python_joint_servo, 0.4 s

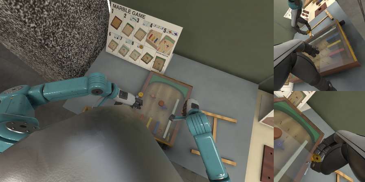R joints 15 22 -38 119 -1 -86 44, 418 -132 105, 0 0 -100, 100 -1 0, 19, tips 14 28 124, 23 62 125, 6 62 125. L joints 23 52 -47 128 57 -60 -14, 318 137 128, 0 0 -100, -34 94 0, 96, tips 15 12 123, 21 -106 124, 4 -106 125. Torso joints 395. Base. Camera 138 16 808, 37 15 -92, 41 -91 1
right.servo_j([0.265, 0.377, -0.667, 2.072, -0.013, -1.495, 0.762])
right.gripper.move(0.019)
right.move_thumb(0.014, 0.028, 0.124)
right.move_index(0.023, 0.062, 0.125)
right.move_middle(0.006, 0.062, 0.125)
left.servo_j([0.402, 0.908, -0.817, 2.241, 0.998, -1.050, -0.243])
left.gripper.move(0.096)
left.move_thumb(0.015, 0.012, 0.123)
left.move_index(0.021, -0.106, 0.124)
left.move_middle(0.004, -0.106, 0.125)
torso.move(0.395)
base.move(0.000, 0.000, 0.000)

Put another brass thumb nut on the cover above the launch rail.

right.servo_j([0.249, 0.374, -0.674, 2.044, -0.030, -1.464, 0.772])
right.gripper.move(0.004)
right.move_thumb(0.017, 0.045, 0.119)
right.move_index(0.022, 0.051, 0.121)
right.move_middle(0.006, 0.056, 0.122)
